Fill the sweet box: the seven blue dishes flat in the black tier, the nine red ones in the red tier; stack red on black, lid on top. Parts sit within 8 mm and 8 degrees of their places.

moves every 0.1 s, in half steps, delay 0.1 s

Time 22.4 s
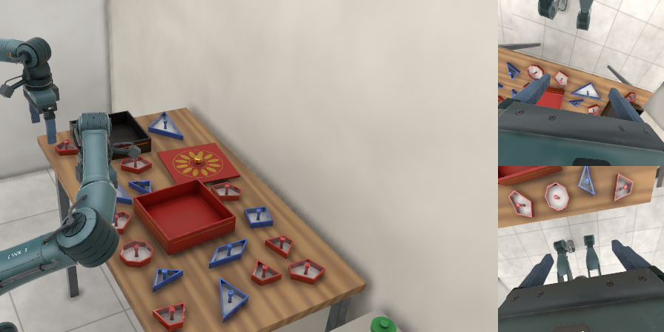C533 R429710515500600499558499419110e443668441 L383695571500600500441500581110e312654591

hold
B502501500
B507505499
B514511498
B521516497
B527520496
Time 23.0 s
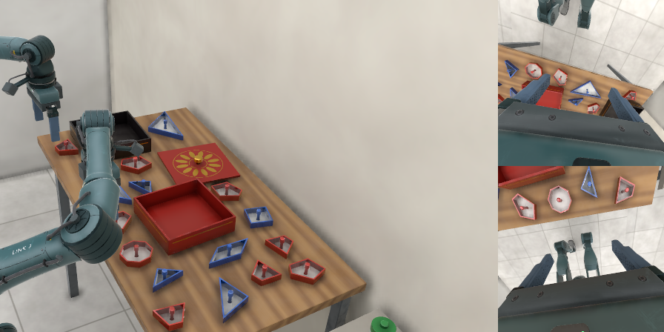C533 R431710519500600499558500419110e444668445 L385695576500600500442500581110e313654595

B532524496
B537528495
B541531494
B544533494
B547535494
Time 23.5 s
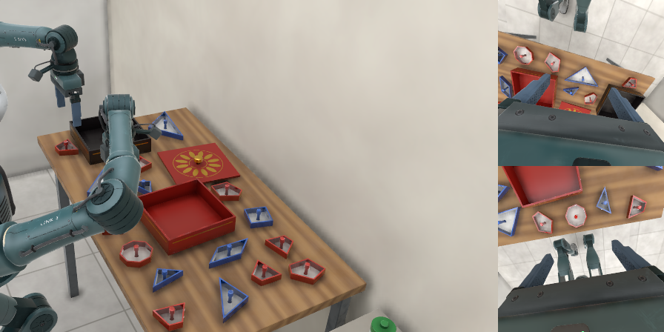C533 R439710541500600499557499418110e450668464 L394695598500600500443500582110e322654617

B548536493
B549536493
B548535493
B546534494
B542532494
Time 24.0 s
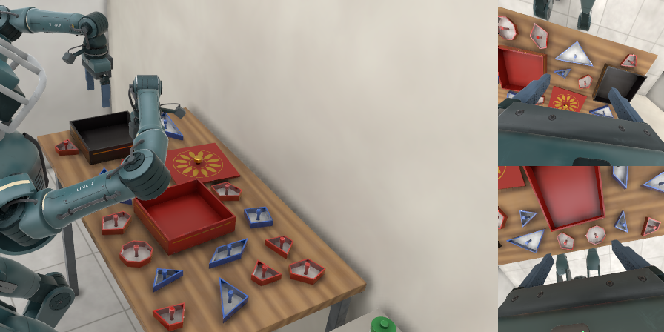C533 R451710569500600499554499416110e460668493 L407696628500600500445500584110e336654648

B539530495
B535527495
B530522496
B524518497
B518513498
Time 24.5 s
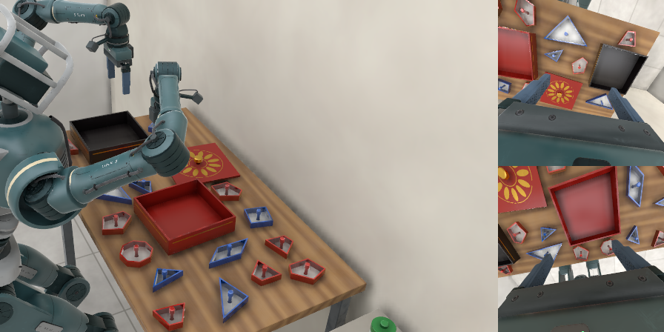C533 R460710590500600499553499415110e468668515 L417696650500600500447500585110e347654673

B511508498
hold
hold
hold
hold
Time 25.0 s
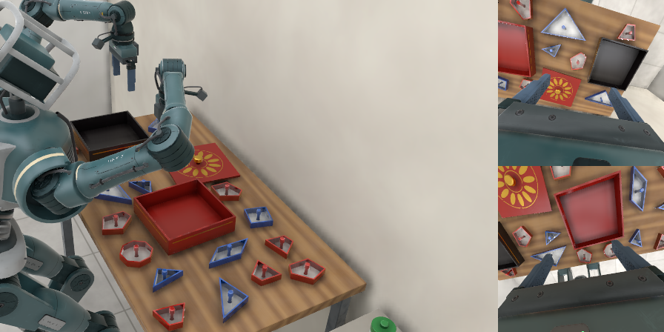C533 R462710594500600499553499415110e470668520 L419695654500600500447500585110e350654679

hold
R501492498 L501490503500498500460
R506484494 L503482509500492500460
R525484483 L512486534500474500460
R548490469 L522498562500456500460
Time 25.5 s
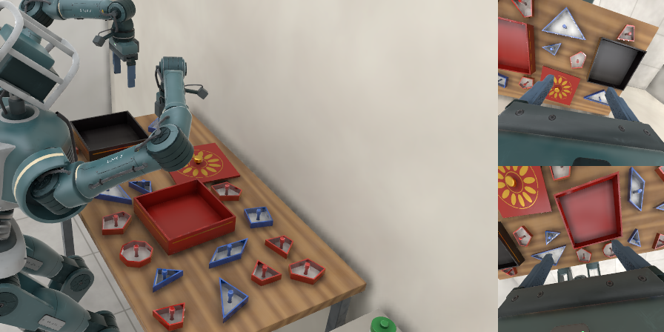C533 R463708593500600499553499415110e470668520 L420693655500600500443500582093e350654679

R573496452 L531522584500438500460e510508506
R591500440 L536546599500426500460e515512510
R600502433 L539568606500422500460e522522514
R603504433 L540584609500420500464e529538526
R603514433 L540592609500420500500e537558535
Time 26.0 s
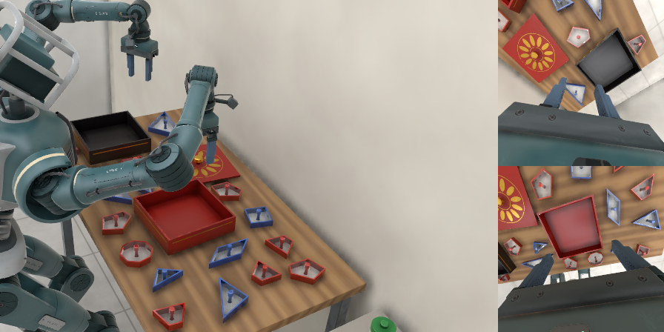C533 R485707579499600500553500415110e471673509 L429704681500600499405500532048e353657681

R601528434 L540594609501420498500e541564533
R590542441 L540594609503420499500e547568527
R577548450501500498500 L540594609500418500500
R549538468 L537596605500420500500
R525522483 L536594596503428499500e564570503
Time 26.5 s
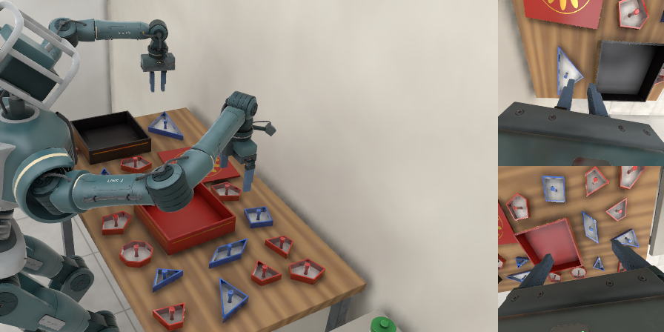C533 R509717563499600500553500415110e472681501 L439729710499600499409499457025e366674688

R509508494 L528594575501446498500
L519594548501466498500
L510586521501482498500
L504574505
L502550501
